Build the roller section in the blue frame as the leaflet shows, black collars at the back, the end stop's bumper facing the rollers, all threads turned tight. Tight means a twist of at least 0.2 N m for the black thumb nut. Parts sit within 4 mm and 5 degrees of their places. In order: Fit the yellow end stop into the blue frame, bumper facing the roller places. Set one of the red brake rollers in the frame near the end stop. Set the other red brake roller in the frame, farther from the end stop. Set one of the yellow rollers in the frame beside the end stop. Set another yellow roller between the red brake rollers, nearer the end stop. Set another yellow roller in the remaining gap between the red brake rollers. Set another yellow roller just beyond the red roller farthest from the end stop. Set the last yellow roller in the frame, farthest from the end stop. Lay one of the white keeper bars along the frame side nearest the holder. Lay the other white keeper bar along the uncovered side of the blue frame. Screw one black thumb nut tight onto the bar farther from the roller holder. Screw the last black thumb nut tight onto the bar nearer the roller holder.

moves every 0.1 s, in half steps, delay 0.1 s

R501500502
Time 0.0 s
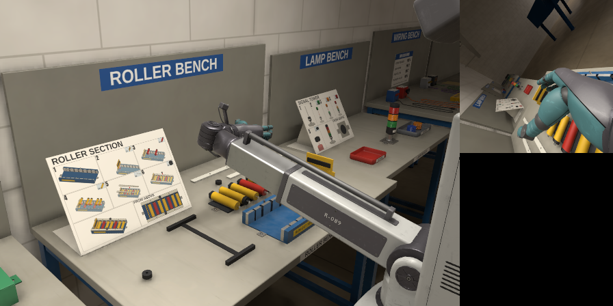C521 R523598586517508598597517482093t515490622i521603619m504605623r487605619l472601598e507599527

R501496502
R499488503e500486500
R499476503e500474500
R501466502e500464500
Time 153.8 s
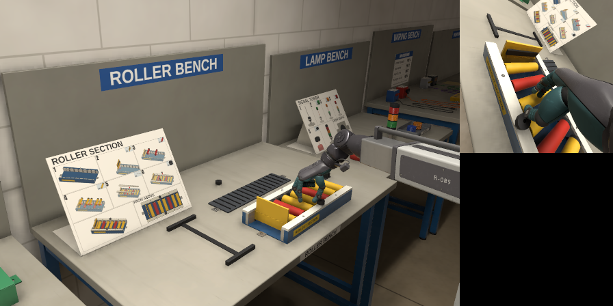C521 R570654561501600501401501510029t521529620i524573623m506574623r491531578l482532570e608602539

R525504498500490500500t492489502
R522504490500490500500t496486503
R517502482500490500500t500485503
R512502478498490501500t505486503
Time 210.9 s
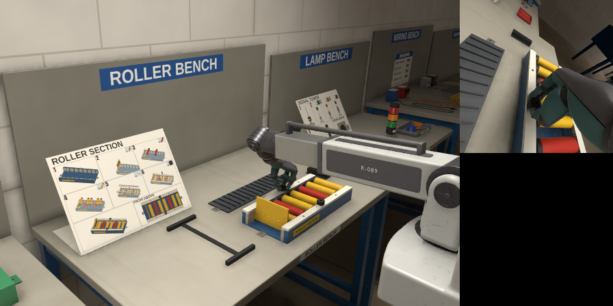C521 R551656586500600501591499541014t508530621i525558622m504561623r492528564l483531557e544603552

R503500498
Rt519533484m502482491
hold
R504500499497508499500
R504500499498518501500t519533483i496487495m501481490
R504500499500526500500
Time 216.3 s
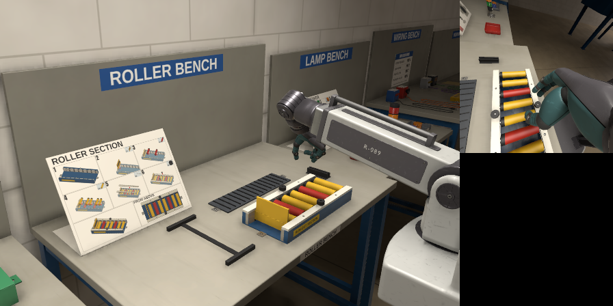C521 R565618564482594530598513518042t515519622i523576623m506576623r491531579l482532570e564573523

done
